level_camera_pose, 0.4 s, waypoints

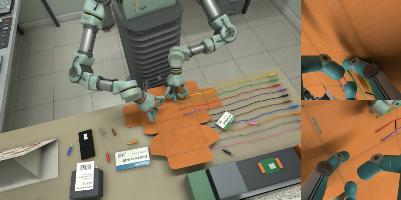R -24 881 438, 46 89 4, 74 -35 -57, 17, tips 0 -12 152, 17 9 108, -17 9 108. L 70 936 523, -4 80 -59, -21 58 79, 15, tips 0 -8 142, 17 -9 108, -16 -10 108. Base. Camera 944, -6 87 49, 100 7 0
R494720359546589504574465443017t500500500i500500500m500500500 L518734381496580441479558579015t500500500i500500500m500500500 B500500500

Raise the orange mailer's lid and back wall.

R479718344556583498579445473010t500511495i500501500 L518735382496581441479557579012t500515508i499500501m500500501 B500501500
